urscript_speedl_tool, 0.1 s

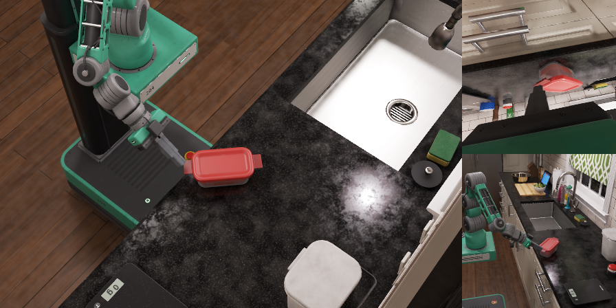R -115 1528 899, 66 61 -44, 56 0 83, 0. Camera 2531, 1 86 52, 100 -2 0

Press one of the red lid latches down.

speedl(in_tool([0.054, 0.001, 0.047, 0.00, 0.00, 0.00]), a=5)
rq_move(255)
